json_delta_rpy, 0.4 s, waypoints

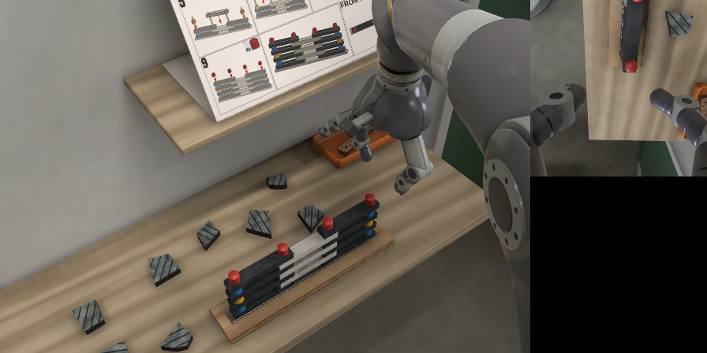R 648 -10 223, 3 1 -100, 92 40 3, 63, tips 0 -44 175, 30 118 163, 0 42 178, -30 116 165. Base. Camera 64 249 847, 69 -7 -72, -17 -98 -6

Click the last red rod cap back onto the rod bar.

{"arm": {"position": {"x": -43.2, "y": -18.8, "z": 10.7}, "rotation": {"roll": 0.0, "pitch": 0.5, "yaw": -0.1}, "grip": 0.42, "thumb": {"thumb_x": 0.0, "thumb_y": -0.2, "thumb_z": 1.0}, "index": {"index_x": 0.0, "index_y": 7.7, "index_z": -6.3}, "middle": {"middle_x": 0.0, "middle_y": 0.5, "middle_z": 0.0}, "ring": {"ring_x": 0.0, "ring_y": 7.6, "ring_z": -6.5}}, "base": {"forward": -0.2, "left": 0.0, "turn_left": 0.0}}
